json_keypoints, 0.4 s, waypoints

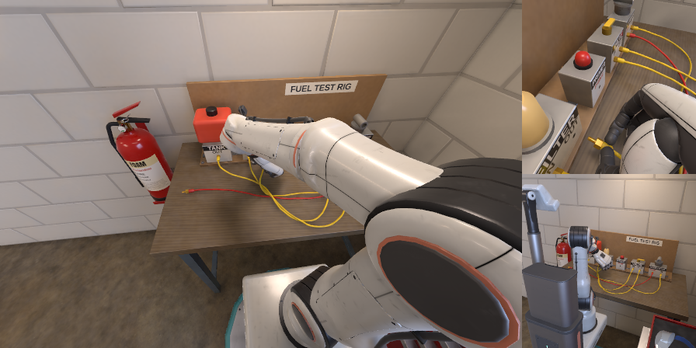R 542 60 902, 45 19 -87, 0 -98 -21, 0, tips 25 52 156, 26 77 157, 10 63 92, -14 60 82, -31 59 74. Base. Camera 19 146 1408, 68 -9 -73, -14 -99 0
{"arm": {"points": [487.2, 38.1, 1006.6, 541.6, 70.2, 904.0, 541.5, 50.7, 899.8], "thumb": [24.9, 51.6, 155.6], "index": [26.4, 76.8, 157.3], "middle": [9.6, 63.2, 92.0], "ring": [-14.0, 59.9, 81.7], "little": [-30.7, 58.7, 74.1]}, "base": [0.0, 0.0, 0.000]}

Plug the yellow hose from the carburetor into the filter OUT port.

{"arm": {"points": [507.0, 37.7, 1013.6, 549.7, 71.1, 906.0, 549.7, 51.5, 901.8], "thumb": [28.8, 79.5, 138.7], "index": [31.6, 51.3, 139.8], "middle": [9.6, 63.2, 91.5], "ring": [-14.1, 59.8, 81.8], "little": [-30.0, 58.8, 73.7]}}
